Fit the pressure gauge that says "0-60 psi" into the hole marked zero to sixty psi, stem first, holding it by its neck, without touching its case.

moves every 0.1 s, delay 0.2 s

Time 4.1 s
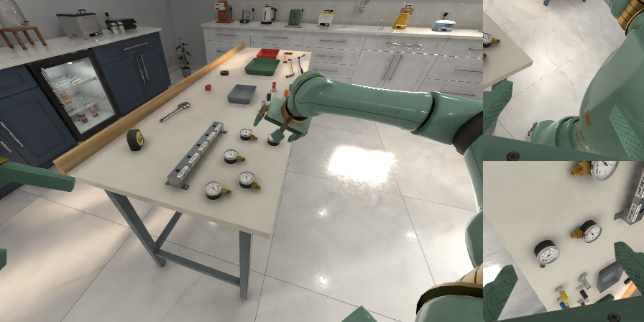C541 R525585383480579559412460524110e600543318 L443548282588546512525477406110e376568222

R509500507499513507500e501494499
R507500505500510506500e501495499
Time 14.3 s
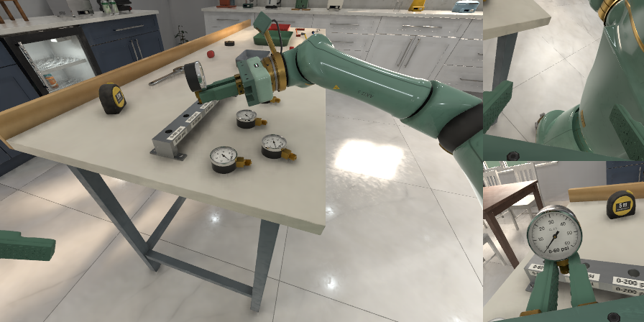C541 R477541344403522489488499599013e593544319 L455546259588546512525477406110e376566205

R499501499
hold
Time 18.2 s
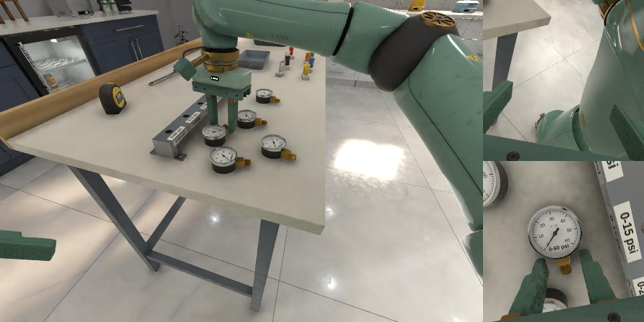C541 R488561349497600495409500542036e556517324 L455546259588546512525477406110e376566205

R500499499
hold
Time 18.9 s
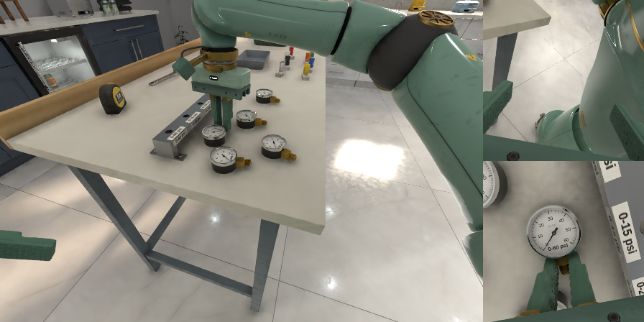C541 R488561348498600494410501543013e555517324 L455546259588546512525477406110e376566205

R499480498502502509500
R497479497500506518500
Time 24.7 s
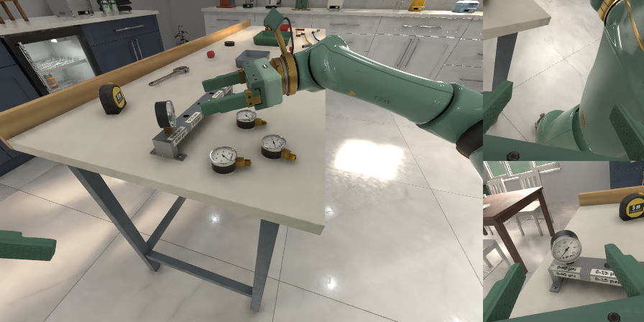C541 R481537337403521489488499599090e599543315 L455546259588546512525477406110e376566205

hold
hold
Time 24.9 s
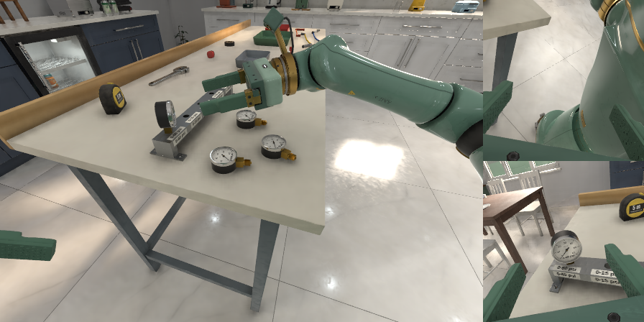C541 R481537337403521489488499599090e599543315 L455546259588546512525477406110e376566205

hold
hold
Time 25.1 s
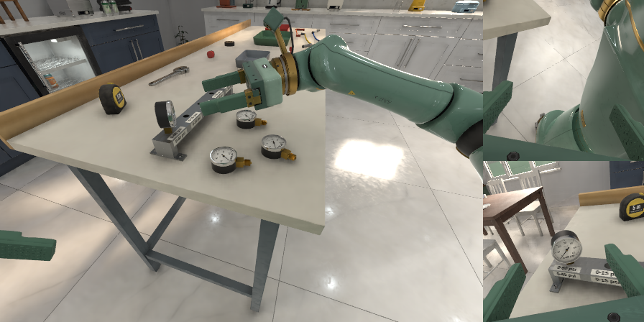C541 R481537337403521489488499599090e599543315 L455546259588546512525477406110e376566205

done
